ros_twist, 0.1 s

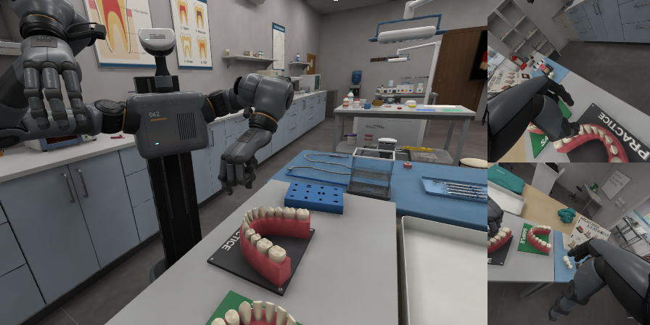R 547 -261 365, 0 0 -100, 100 0 0, 96, tips 17 -13 122, 29 106 123, 6 107 125, -18 107 121. L 627 19 181, 1 -1 -100, -23 97 -1, 20, tips 17 -21 123, 26 -71 125, 6 -44 73, -13 -41 66. Base. Camera 1055 -202 410, -83 45 -33, 49 87 -5

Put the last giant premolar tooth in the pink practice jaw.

right_twist: {linear: {x: 0.000, y: 0.000, z: 0.000}, angular: {x: 0.00, y: 0.00, z: 0.00}}
right_gripper: {position: 0.096}
right_thumb: {thumb_x: 0.000, thumb_y: 0.000, thumb_z: 0.000}
right_index: {index_x: 0.000, index_y: 0.000, index_z: 0.000}
right_middle: {middle_x: 0.000, middle_y: 0.000, middle_z: 0.000}
right_ring: {ring_x: 0.000, ring_y: 0.000, ring_z: 0.000}
left_twist: {linear: {x: -0.122, y: -0.001, z: 0.043}, angular: {x: 0.06, y: 0.06, z: 0.01}}
left_gripper: {position: 0.020}
left_thumb: {thumb_x: 0.000, thumb_y: 0.000, thumb_z: 0.000}
left_index: {index_x: 0.000, index_y: 0.000, index_z: 0.000}
left_middle: {middle_x: 0.000, middle_y: 0.001, middle_z: 0.013}
left_ring: {ring_x: 0.000, ring_y: 0.000, ring_z: 0.000}
cmd_vel: {linear: {x: 0.000, y: 0.000}, angular: {z: 0.00}}
